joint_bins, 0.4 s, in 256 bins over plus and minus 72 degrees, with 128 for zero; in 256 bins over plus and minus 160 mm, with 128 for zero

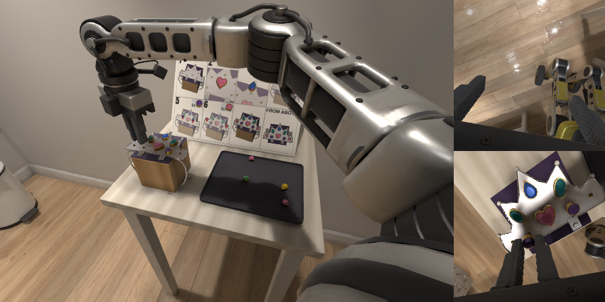R joints 102 24 -100 67 -78 89 -64, 552 -148 903, 0 0 -100, -96 -28 0, 15. L joints 20 116 15 115 -50 109 -149, 259 362 1090, 0 0 -100, 0 -100 0, 110. Torso joints 305. Base. Head -39 39. Camera 106 -54 1189, 60 -49 -63, -63 -78 0

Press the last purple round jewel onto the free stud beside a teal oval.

126 128 127 129 127 125 128 18 128 128 128 128 128 128 128 255 128 128 128 128 128 128
